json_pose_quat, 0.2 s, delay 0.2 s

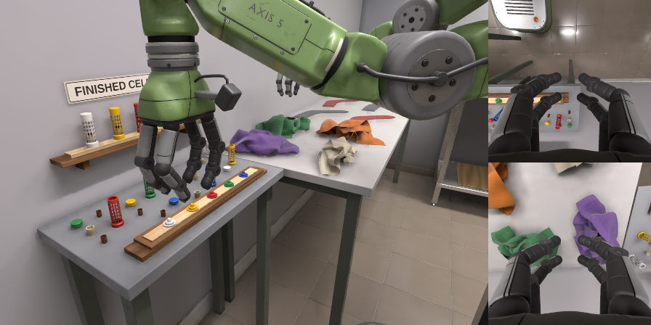R 634 -362 1016, 1 0 -100, 0 100 0, 25, tips 18 -21 147, 18 20 146, -18 21 147, -18 -21 147. L 380 427 1016, 0 0 -100, -1 100 0, 25, tips 18 21 146, 18 -21 147, -18 -21 147, -18 21 147. Base. Camera 105 669 1191, 54 -75 -38, -81 -58 -1
{"right": {"position": [0.634, -0.362, 1.016], "rotation": [0.003, 0.001, 1.000, -0.001], "gripper": 0.025, "thumb": [0.018, -0.021, 0.147], "index": [0.018, 0.020, 0.146], "middle": [-0.018, 0.021, 0.147], "ring": [-0.018, -0.021, 0.147]}, "left": {"position": [0.380, 0.427, 1.016], "rotation": [0.002, 0.004, -1.000, 0.000], "gripper": 0.025, "thumb": [0.018, 0.021, 0.146], "index": [0.018, -0.021, 0.147], "middle": [-0.018, -0.021, 0.147], "ring": [-0.018, 0.021, 0.147]}, "base": [0.000, 0.000, 0.000]}

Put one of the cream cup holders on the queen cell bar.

{"right": {"position": [0.605, -0.340, 1.015], "rotation": [0.000, 0.000, 1.000, 0.000], "gripper": 0.026, "index": [0.018, 0.021, 0.147]}, "left": {"gripper": 0.026, "index": [0.018, -0.021, 0.146]}}
